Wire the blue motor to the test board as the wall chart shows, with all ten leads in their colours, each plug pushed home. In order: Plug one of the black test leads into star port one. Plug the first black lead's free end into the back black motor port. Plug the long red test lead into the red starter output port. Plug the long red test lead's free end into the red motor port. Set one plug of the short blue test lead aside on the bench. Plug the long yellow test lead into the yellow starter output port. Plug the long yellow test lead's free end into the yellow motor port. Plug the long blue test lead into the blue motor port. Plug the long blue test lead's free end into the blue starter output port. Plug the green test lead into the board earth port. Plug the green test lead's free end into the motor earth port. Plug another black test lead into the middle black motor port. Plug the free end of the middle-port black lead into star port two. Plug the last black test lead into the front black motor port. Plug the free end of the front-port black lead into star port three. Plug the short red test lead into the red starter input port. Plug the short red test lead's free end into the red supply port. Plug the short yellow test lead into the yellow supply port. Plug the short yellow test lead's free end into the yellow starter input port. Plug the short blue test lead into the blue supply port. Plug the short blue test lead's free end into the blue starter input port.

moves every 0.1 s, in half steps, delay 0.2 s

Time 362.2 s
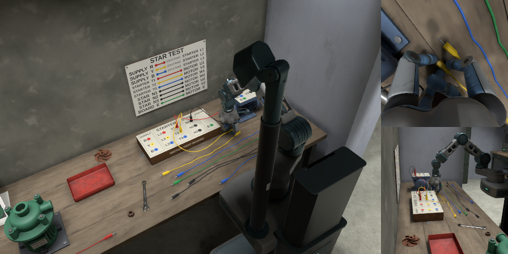C541 R532804585506600505424508435000t500463658i518500657m500477598r489500655e556688538

Rt500500501i493500500r514500492
Ri493500500
Ri493500500
Ri492500499
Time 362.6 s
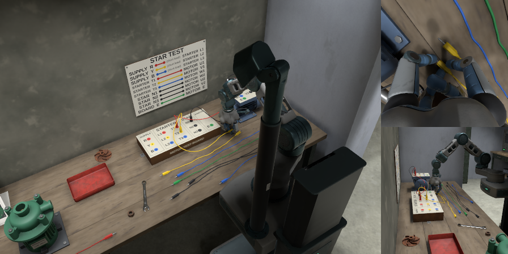C541 R532804585506600505424508435000t500463658i518500658m500477598r491500654e556688538

Rt500500499i491500497
Ri490500495
hold
Ri492500495
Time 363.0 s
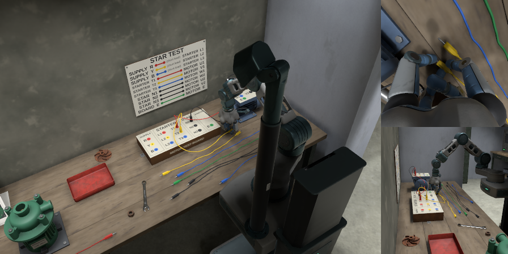C541 R532804585506600505424508435000t500463658i517500659m500477598r491500654e556688538

hold
Ri492500495
Ri490500494
Ri488500494
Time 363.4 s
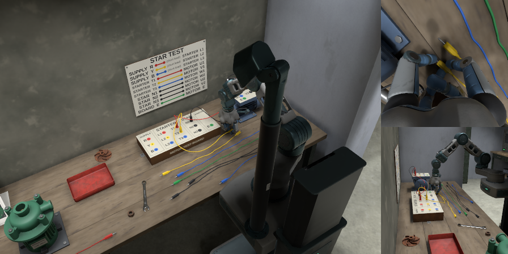C541 R532804585506600505424508435000t500463658i518500658m500477598r492500653e556688538

R501504498i487500494
R500488500i488500496
R500472500500498500500i490500497
R500458500499498502500i490500497
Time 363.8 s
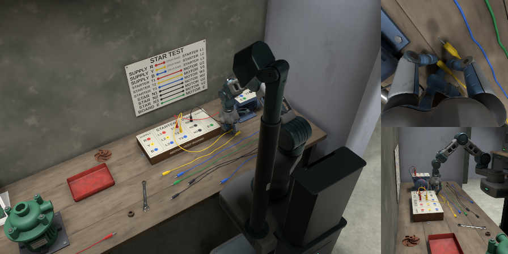C541 R532804585506600505424508435000t500463658i518500658m500477598r492500653e556688538

R500460500i488500496
R500474503i486500494
hold
hold
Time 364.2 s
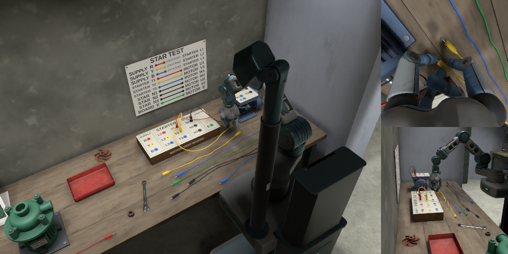C541 R532796585505600505425507435000t500463658i520500660m500477598r494500652e558684536

hold
Rt500512502i494500496r514500490
hold
Rt500512501i492500495
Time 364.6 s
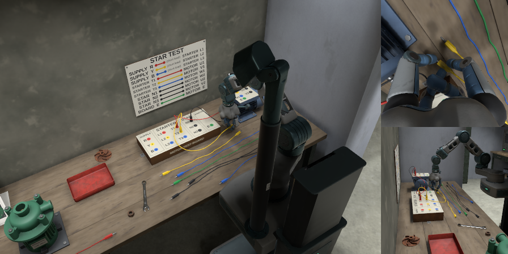C541 R532796585505600504425507435000t500464658i519500660m500477598r494500652e559684536

Rt500514499i486500493
Rt500516498i483500493r509500494
Rt500519495
hold
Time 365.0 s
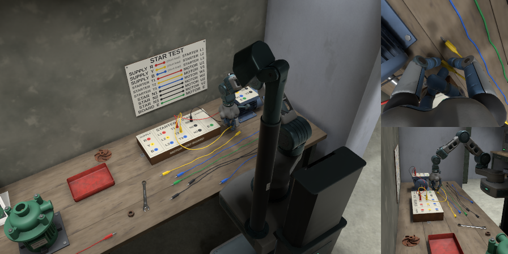C541 R532796585505600504425507435000t500479660i523500660m500477598r501500647e559684536

Rt500498498
Rt500492498
Rt500490498
Rt500493498
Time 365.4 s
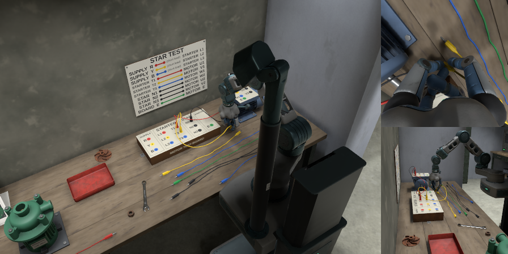C541 R532796585505600504425507435000t500485658i524500660m500477598r501500647e559684536

Rt500502500
Rt500506501
R500498500
R500486500502508501500
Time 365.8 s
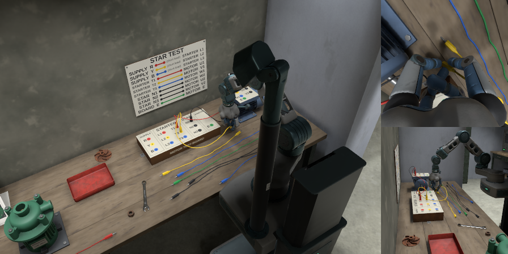C541 R532796585505600504425507435000t500480657i524500660m500477598r501500647e559684536

R501470498505516504500
R504446495506524505500
R507426495506532508500
R508414496507536511500
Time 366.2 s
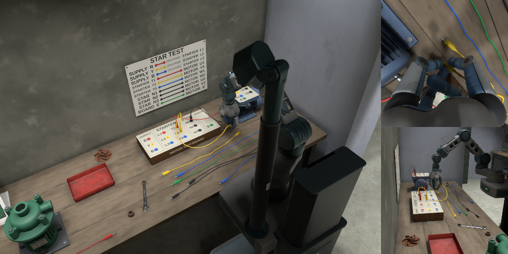C541 R532791585504600506420507441000t500483658i524500660m500477598r501500647e560682534

R511408496507536511500
R512406495505536509500e541468451
R512408495504534511500e541474454
R513410497505534512500e537476458
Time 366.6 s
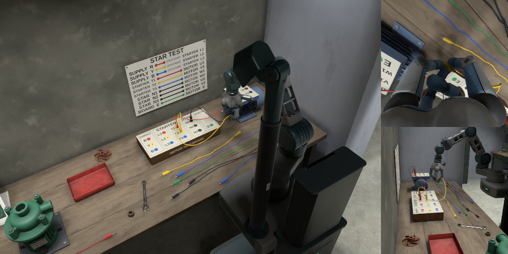C541 R534772584499599512407503464000t500483658i524500660m500477598r501500647e567673525

R512412502505536512500
R513416513503536513500
R516422524503534513500
R519430537503534513500
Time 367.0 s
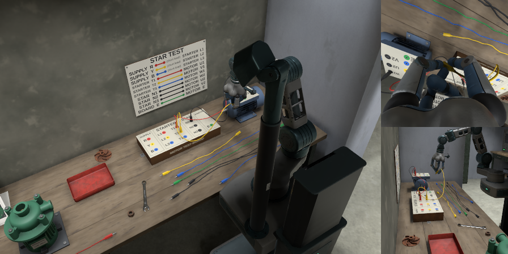C541 R537753584494598517401495490000t500483658i524500660m500477598r501500647e576668515

R518436547504534514500
R521444559503534515500
R522450570503534515500
R522454576503534515500
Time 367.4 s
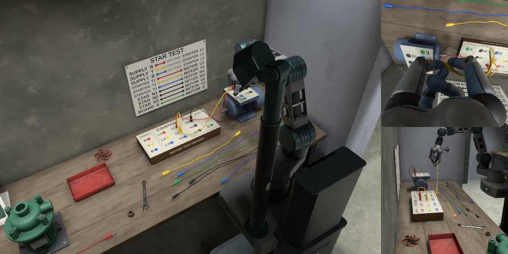C541 R540738593489597522402485515000t500483658i524500660m500477598r501500647e579666514

R523458579502534517500
R521464580502534517500
R522470583502534517500
R519480584502534517500
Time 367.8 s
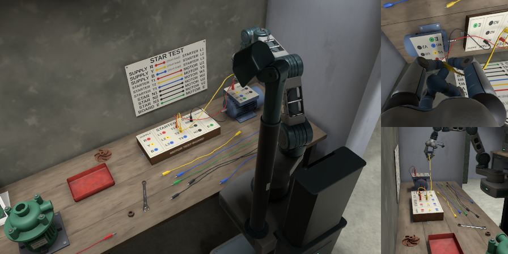C541 R545728609484595526412474539000t500483658i524500660m500477598r501500647e579669523

R516488584500532518500
R511500574502528517500
R507508566500526516500
R507510558500524516500
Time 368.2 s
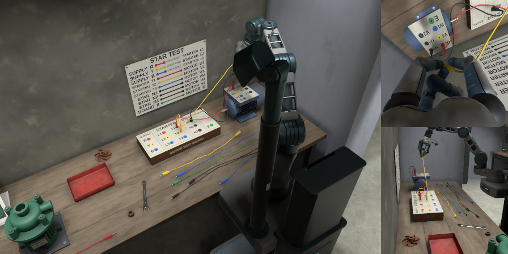C541 R549725627479593531427465559000t500483658i524500660m500477598r501500647e578676538

R509522552500528516500
R510532537499530520500e515514507
R514538512499532523500e527490473
R516544487499532520500e531468448
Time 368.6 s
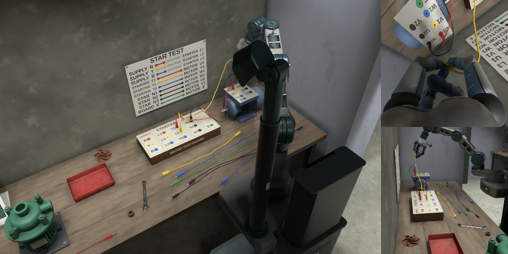C541 R550729638475591534444458572000t500483658i524500660m500477598r501500647e576683550

R515552460499532520500
R517556442498532522500
R520560433496532520500
R517560436496530520500
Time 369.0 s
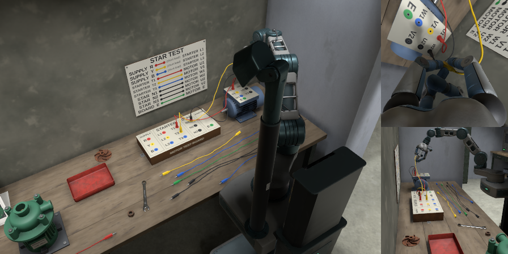C541 R553739635470587540470452582000t500483658i524500660m500477598r501500647e582678541

R510558451495530522500
R507550472495528522500
R503536490496520517500
R501524496497512510500
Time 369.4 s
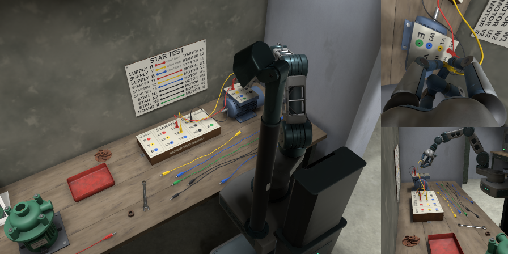C541 R555751623466583545498452588000t500483658i524500660m500477598r501500647e587672529

R500512497498506506500
hold
hold
hold
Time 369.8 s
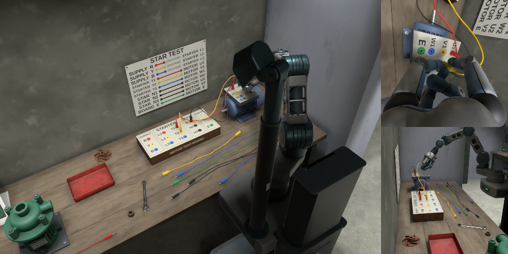C541 R556755623464581546509454588000t500483658i524500660m500477598r501500647e588672529

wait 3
R490504502502500501500
R481512505502500504500
R471520507502500507500
R468524510502500510500
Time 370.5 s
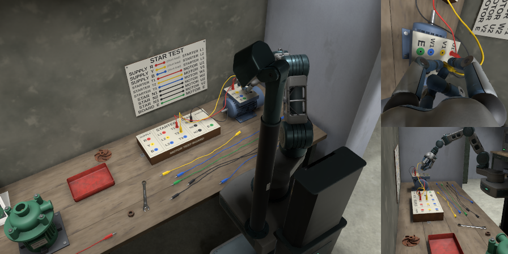C541 R554756623463580546509453588000t500483658i524500660m500477598r501500647e588672529

R480522509
R494518508
R499512507
R501508506
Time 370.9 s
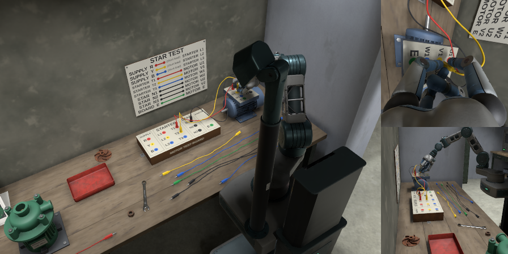C541 R549761625459578547511453588000t500483658i524500660m500477598r501500647e586675533

R499506504
R500506503
R500508503
R502508501
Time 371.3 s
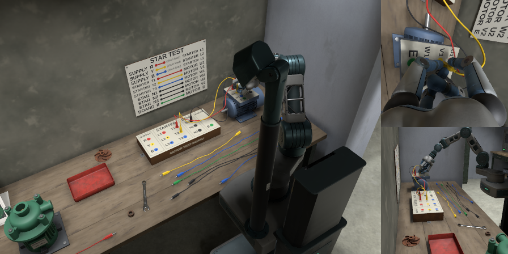C541 R549762626459578547511453588000t500483658i524500660m500477598r501500647e586676534

R500506500
hold
hold
hold
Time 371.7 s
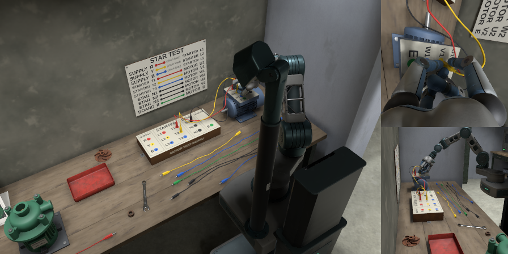C541 R549763626459578547511453587000t500483658i524500661m500477598r501500647e586676535

R500504500500494500500
R502506501500488500500
R502506504500480500500
R502506504500476500500
R502506504500478500500
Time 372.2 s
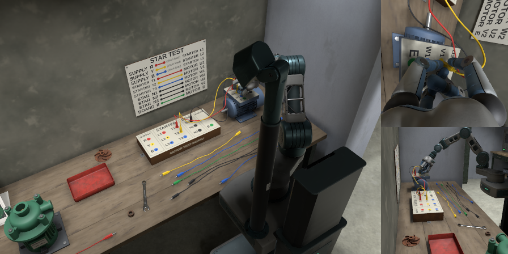C541 R549764626457578546507452588000t500483658i524500661m500477598r501500647e587677536

R500506503498486499500
R500508500498502499500
R498508499500518500500
R497506495500528500500
